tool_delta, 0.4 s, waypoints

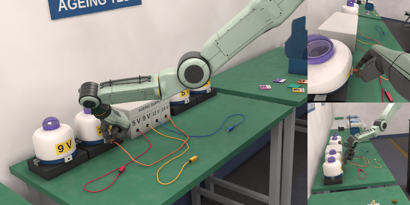R -211 582 1259, -32 91 26, 85 15 50, 0, tips 15 46 147, 22 70 151, 8 54 76, -13 52 67. Base. Camera 1446, -3 34 94, 100 8 0

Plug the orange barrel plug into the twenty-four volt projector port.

R498503499502501499500t504508498i502487495m500500500r500500500 B501500500
